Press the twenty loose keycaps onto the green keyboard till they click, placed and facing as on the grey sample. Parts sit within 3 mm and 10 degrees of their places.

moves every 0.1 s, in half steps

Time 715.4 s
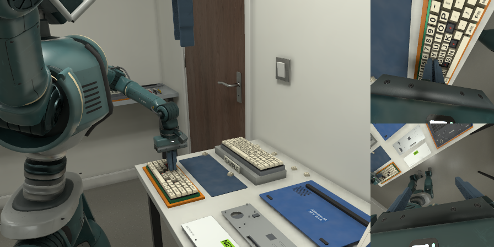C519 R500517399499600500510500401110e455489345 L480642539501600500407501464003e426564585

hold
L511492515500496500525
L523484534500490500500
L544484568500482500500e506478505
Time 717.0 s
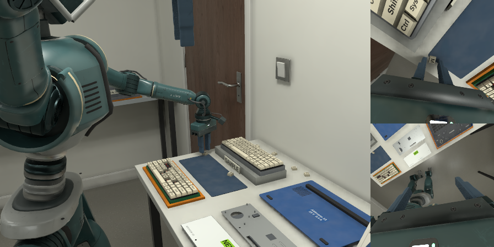C519 R500517399499600500510500401110e455489345 L511647587500600501431501428028e440569580

hold
hold
L500510500500498500500
L500518500
L500518500
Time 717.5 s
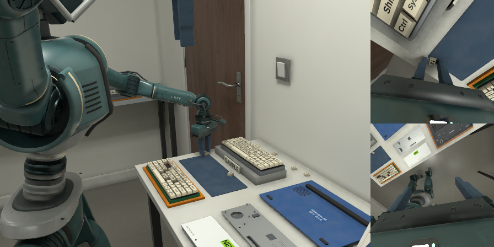C519 R500517399499600500510500401110e455489345 L512649587500600501431501427028e441570579

L500512500
L500506500
hold
hold
L500500500500500500482
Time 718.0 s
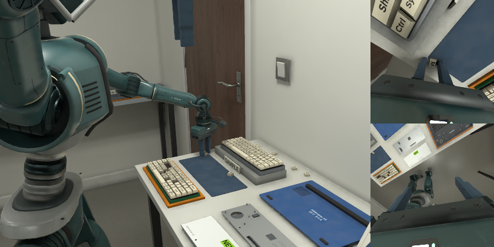C519 R500517399499600500510500401110e455489345 L512650587500600501431501427028e441571578

hold
hold
hold
hold
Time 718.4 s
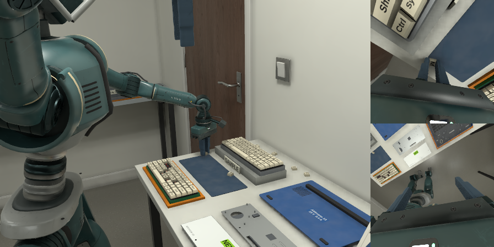C519 R500517399499600500510500401110e455489345 L512650587500600501431501427017e441571579

hold
L499486499500502500492
L497470494500510500500
L488452478500538500500
L476446459500568500500
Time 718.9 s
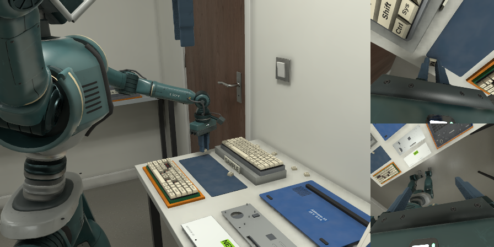C519 R500517399499600500510500401110e455489345 L510644585500600502422501437017e439568581

L467462445500590500500
L462486435499604501500
L460498431499610501500
L460500431499612501500
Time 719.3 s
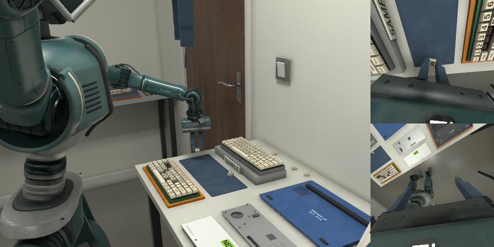C519 R500517399499600500510500401110e455489345 L503639571501600502400500507016e432563584

L460500434499612501500
L460500434500612500500
L462500432500612500500
L460500431499612501500
